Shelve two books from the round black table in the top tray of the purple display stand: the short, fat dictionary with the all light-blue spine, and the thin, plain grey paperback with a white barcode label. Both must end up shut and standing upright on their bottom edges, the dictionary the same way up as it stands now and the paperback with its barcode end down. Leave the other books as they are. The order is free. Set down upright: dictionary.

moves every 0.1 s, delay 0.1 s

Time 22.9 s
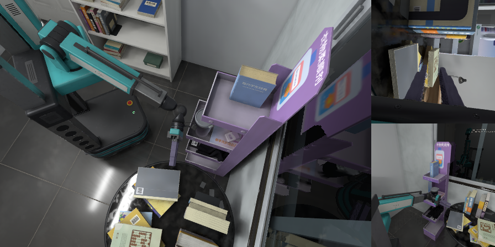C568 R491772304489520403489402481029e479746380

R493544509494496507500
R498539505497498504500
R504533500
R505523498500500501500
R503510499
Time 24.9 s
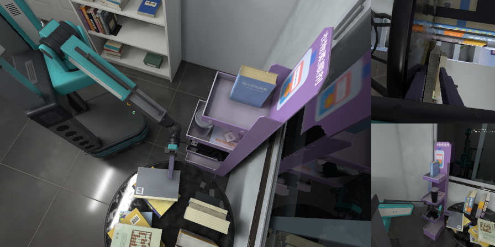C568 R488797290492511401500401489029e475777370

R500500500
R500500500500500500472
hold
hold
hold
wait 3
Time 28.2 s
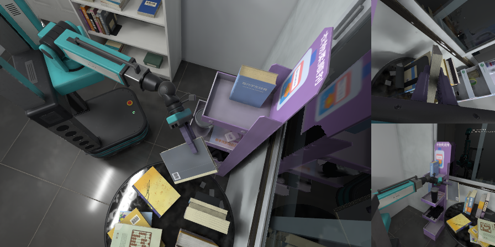C568 R522714309549535421453434442016e465689377

R518445519502491487500
R518446521501491487500
R516447523502491486500
R516448525502491486500
R516450528502490486500
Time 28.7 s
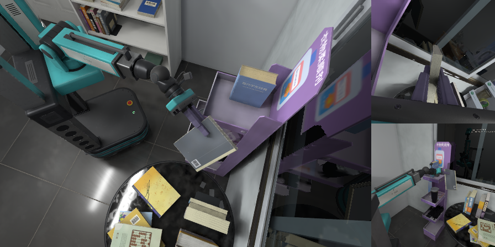C568 R530688319567527431450449430016e461675379

R517452531503490486500
R517455535504490485500
R517460537505489485500
R517469538506490487500
R517477536506491488500
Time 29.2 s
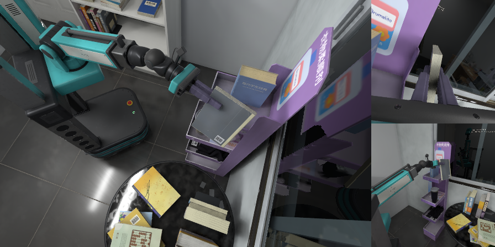C568 R540663339585512449454470416016e459662386

R517486533506491489500
R516494530507492491500
R515500528507493493500
R514503527507494493500
R514509525507495494500
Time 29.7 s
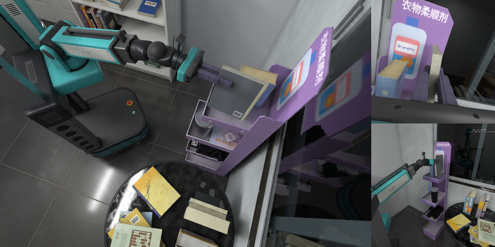C568 R547658354592504462463488408016e461664390

R513516522507495495500
R510525518
R505530512501499499500
R502526508
R501519505
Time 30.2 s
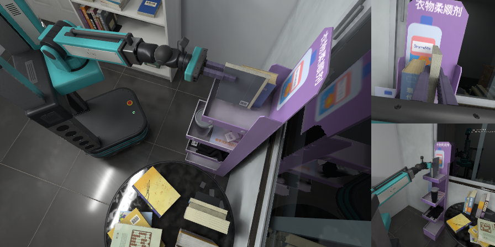C568 R553669364595501468468499405016e464674395

R501513502
R500509501
R500505500
hold
R501504500501500501500
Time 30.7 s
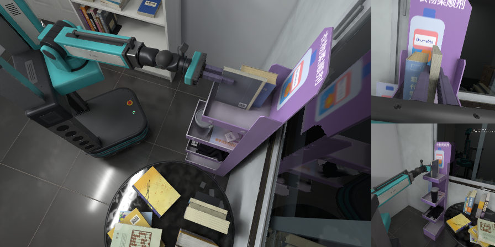C568 R553675366595499468468499405016e464680396

hold
hold
R501504500501500501520
hold
hold
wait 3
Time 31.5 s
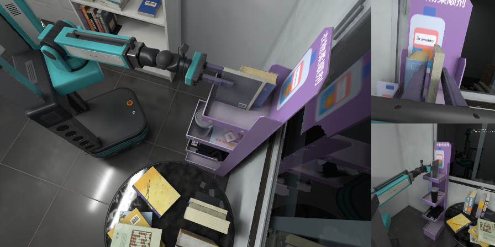C568 R553676366595500468468499405036e464680396

R499498500
R498490500
R496480501
R494473502
R494471503
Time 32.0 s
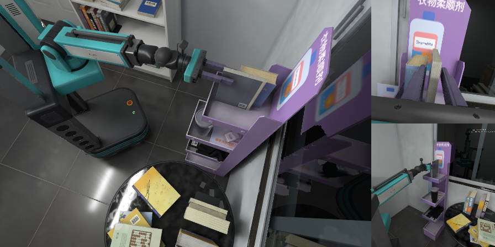C568 R552670366595501468468499405036e463677396

R494471503
R494470502500500500525
R492465502
R491461503500500499540
R492464503500500499540
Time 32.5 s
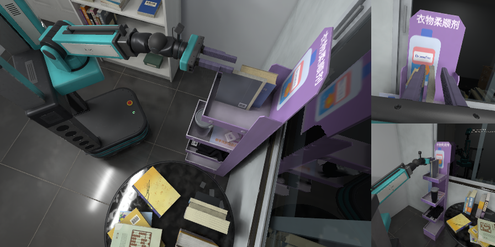C568 R547651367595501468468500405050e459660398

R495472503500500500530
R497484501
hold
hold
hold
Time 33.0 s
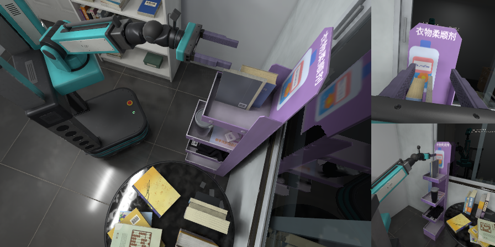C568 R546644368595501468468500405080e458653398

hold
hold
hold
hold
hold
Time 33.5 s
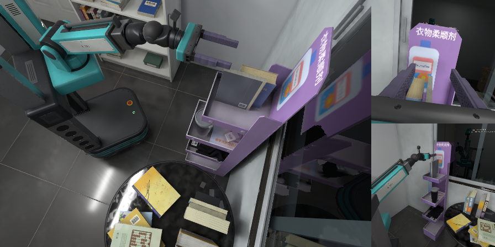C568 R546644368595501468468500405080e458653398

hold
hold
hold
hold
hold
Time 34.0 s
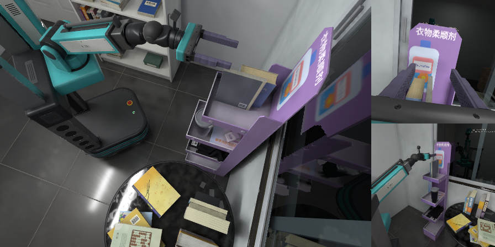C568 R546644368595501468468500405080e458653398

done
